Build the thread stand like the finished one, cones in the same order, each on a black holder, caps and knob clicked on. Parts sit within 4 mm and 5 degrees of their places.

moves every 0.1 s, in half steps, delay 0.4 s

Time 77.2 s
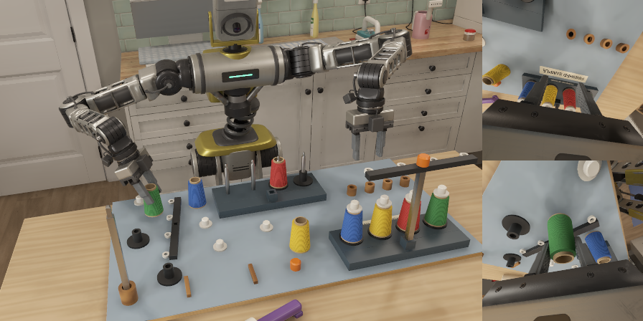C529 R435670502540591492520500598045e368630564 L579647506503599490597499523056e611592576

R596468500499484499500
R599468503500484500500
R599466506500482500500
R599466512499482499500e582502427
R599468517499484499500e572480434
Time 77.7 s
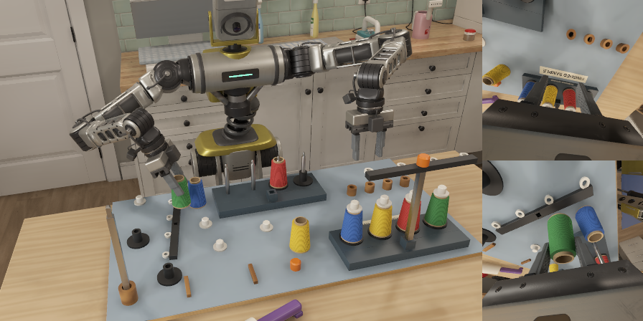C529 R457663502542591497507500600045e380641547 L579647506503599490597499523056e611592576

R596468523500484500500e571474441
R593466528501482499500e572466445
R593468534500482497500e574466452
R590468537500482497500
R588468543500482500500
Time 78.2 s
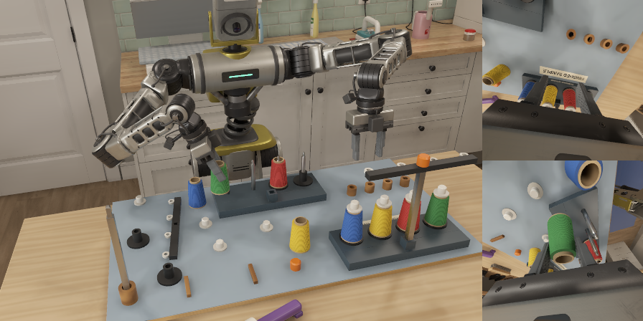C529 R484655506541591504491500600045e402644526 L579646506503599490597499523056e611592576

R588468548500484500500e589472473
R586468550499484499500e582458478
R586468550500484497500e582454483
R585468551501484499500
R585470551500482500500
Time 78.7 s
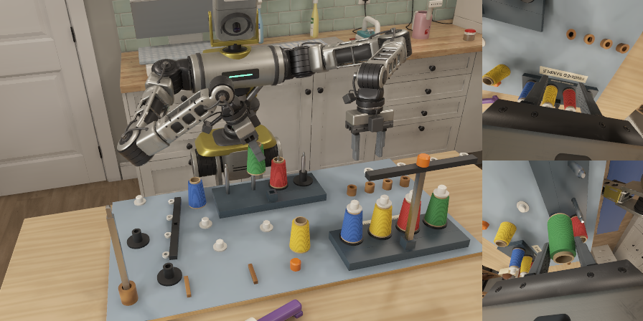C529 R510646516540591511474500597045e425636513 L579647506503599490597499523056e611592576

R581480547500484500500
R572492541501486499500
R548506528500490497500
R523518514
R508516506
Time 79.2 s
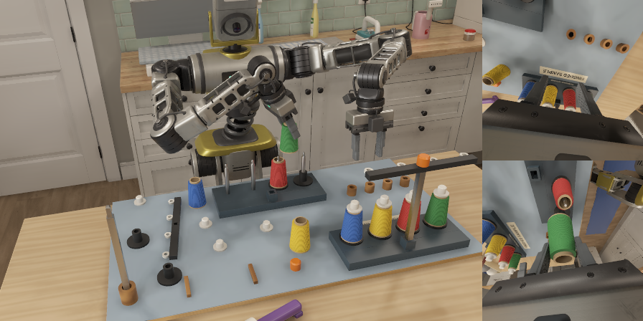C529 R533638531538591517459500591045e449625510 L579647506503599490597499523056e611592576

R501506501500498500500
hold
hold
hold
hold
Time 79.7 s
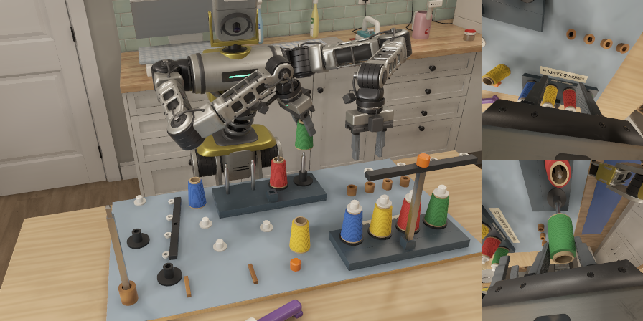C529 R543640536537591520453500588045e460625512 L579647506503599490597499523056e611592576

hold
R501518499
R500538497
R499558499
R500572500
R500574500
R500566500
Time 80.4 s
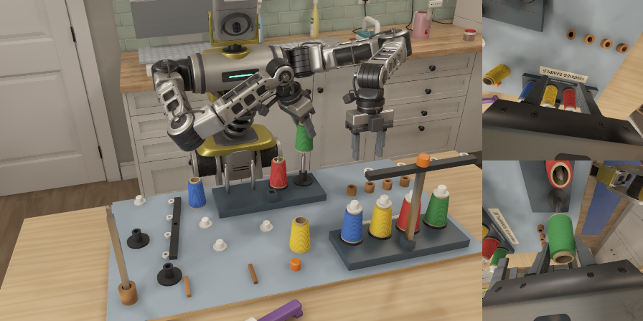C529 R543643536537591520453500588045e460626513 L579647506503599490597500523056e611592576

R499558501
R499550501
R500538500
R501526499
R500514500
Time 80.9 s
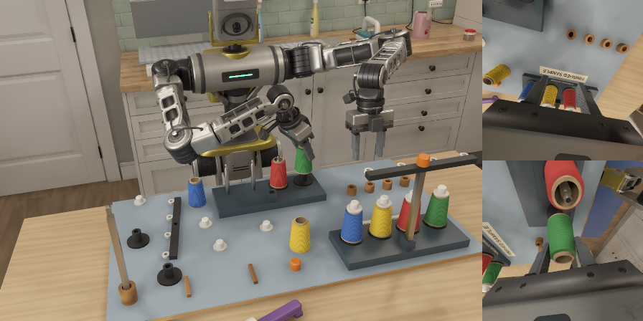C529 R542661536537591520453500588045e456636514 L579647506503599490597500523056e611592576

hold
hold
R500502500500500503511
hold
R500502500500500500500
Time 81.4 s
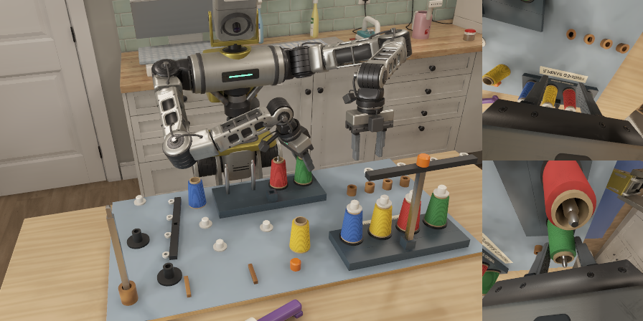C529 R543669536537591520453500588045e454641516 L579647506503599490597500523056e611592576

hold
hold
hold
R493478496
R483452491
R470430482500502500500
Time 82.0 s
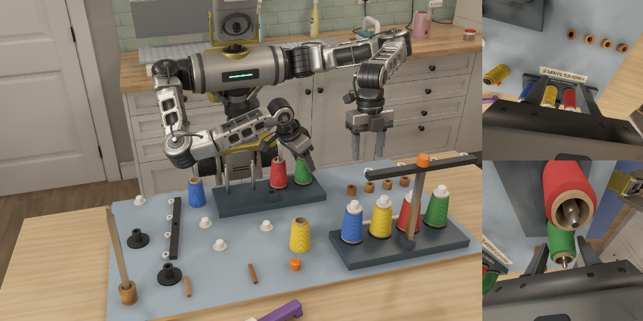C529 R543669536537591520453500588056e454641516 L579647506503599490597500523056e611592576

R458420472499504501500
R442438453499510504500
R431466436499514504500
R425496425497518506500
R425514422499520507500
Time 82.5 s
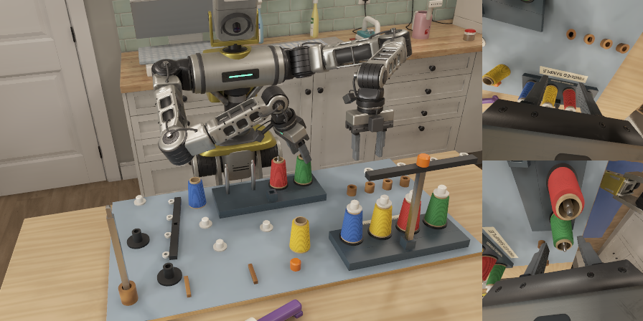C529 R538657533537591519454500589056e452637514 L579647506503599490597500523056e611592576

R424522421499520507500
R424522421499520507500
R422522422497520508500
R424524423497520508500
R425524422499520507500
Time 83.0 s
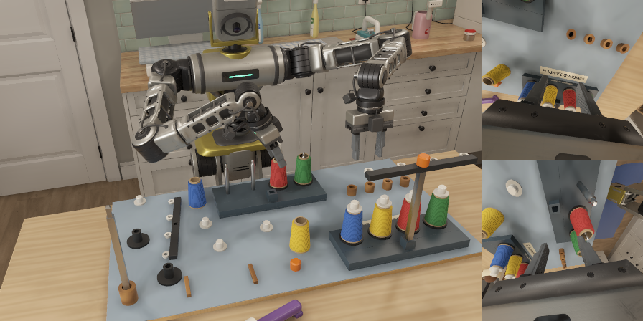C529 R518653514535593512468499595056e436632511 L579647506503599490597500523056e611592576

R424522421499520507500
R422522422499520507500
R424522423499520507500e466488508
R424522423500520508500e470484507
R422522422500520508500e480490506
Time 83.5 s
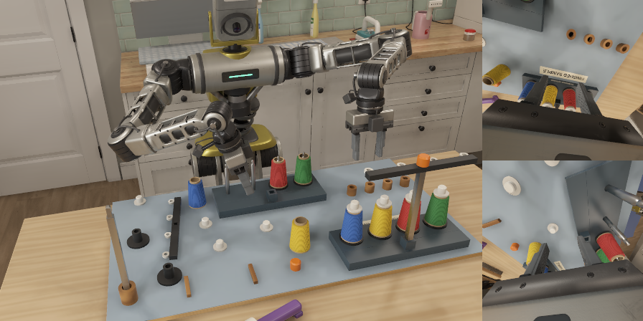C529 R497659492530595504487499599056e419633514 L579647506503599490597500523056e611592576

R422522422499520507500e489496503
R424522423499520507500e492490500
R424520423501520507500e500488497
R424520423501520507500
R429520429499520507500
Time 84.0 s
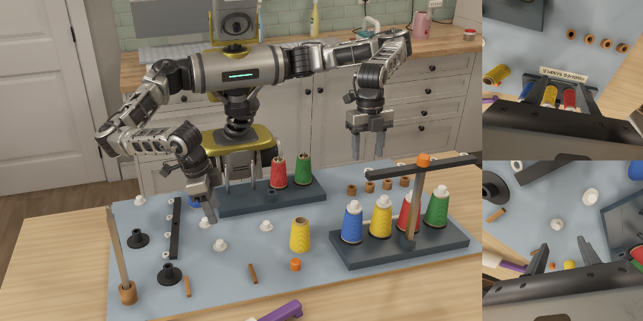C529 R476665470523597499506499600056e410630516 L579647506503599490597500523056e611592576

R438518438499516507500
R453514453500512506500
R473508470500508503500
R489502486
R499500496
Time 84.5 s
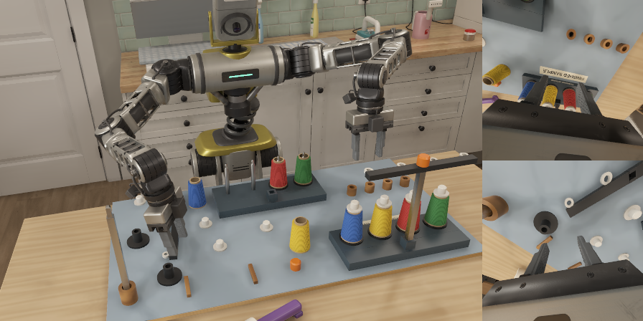C529 R455671450517598496525500597056e411628515 L579647506503599490597500523056e611592576

hold
hold
hold
hold
R503516500500500500488
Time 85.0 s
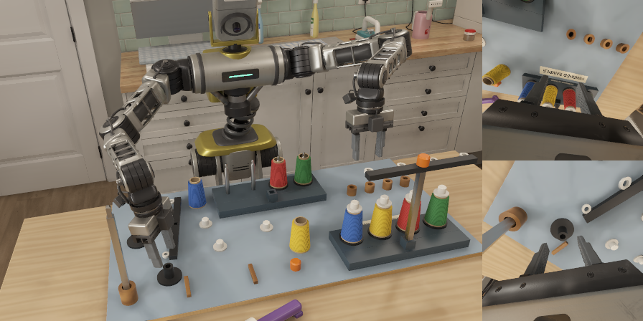C529 R450673444515599496529500596056e415626513 L579647506503599490597500523056e611592576

R503532500
R503540500
R504540499
R504534499
R501524499
R500510500
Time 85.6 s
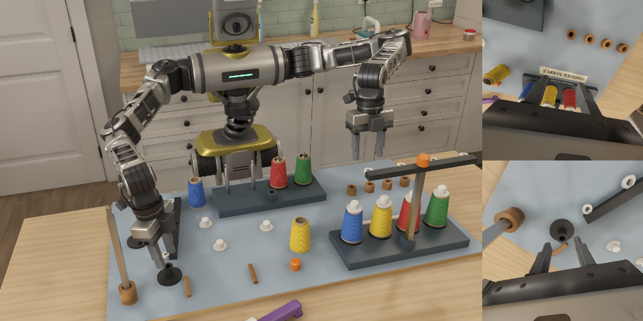C529 R450676444515599496529500596044e415627513 L579647506503599490597500523056e611592576

hold
hold
R500500500500500500472
hold
hold
